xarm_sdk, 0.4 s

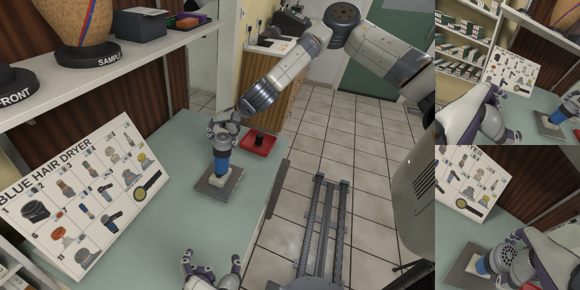R 600 -95 208, 0 -1 -100, 99 -14 0, 73, tips 15 3 124, 24 90 126, 6 91 126, -10 40 66, -22 39 59. L 449 277 233, 30 -81 -50, -94 -35 0, 52, tips 15 -1 124, 15 -92 125, 6 -43 75, -10 -40 66, -22 -39 59. Base. Camera 364 458 688, 32 -70 -64, -90 -44 3
right.set_servo_cartesian([599.9, -95.3, 207.9, -179.9, 0.5, 82.2])
right.set_gripper_position(645)
right.move_thumb(15.0, 2.7, 124.2)
right.move_index(23.9, 90.4, 125.7)
right.move_middle(6.0, 90.7, 125.5)
right.move_ring(-9.6, 40.0, 65.9)
right.move_little(-21.6, 39.4, 59.5)
left.set_servo_cartesian([449.2, 277.5, 232.6, 179.9, -60.2, -69.7])
left.set_gripper_position(457)
left.move_thumb(14.8, -1.3, 124.0)
left.move_index(15.3, -92.4, 125.1)
left.move_middle(6.5, -43.4, 74.7)
left.move_ring(-9.8, -40.2, 65.8)
left.move_little(-21.5, -38.8, 59.5)
base.move(0.0, 0.0, 0.0)

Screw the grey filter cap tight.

right.set_servo_cartesian([599.6, -95.8, 208.0, -179.7, 0.4, 122.3])
right.set_gripper_position(642)
right.move_thumb(14.9, 2.9, 124.2)
right.move_index(23.9, 90.2, 125.8)
right.move_ring(-9.6, 39.9, 65.9)
right.move_little(-21.4, 39.5, 58.7)
left.set_servo_cartesian([449.1, 277.4, 232.7, 179.9, -60.2, -69.7])
left.set_gripper_position(462)
left.move_thumb(14.8, -1.2, 124.0)
left.move_middle(5.6, -43.4, 74.0)
left.move_ring(-9.8, -41.0, 65.0)
left.move_little(-21.3, -38.8, 59.5)
base.move(0.0, -0.2, 0.0)
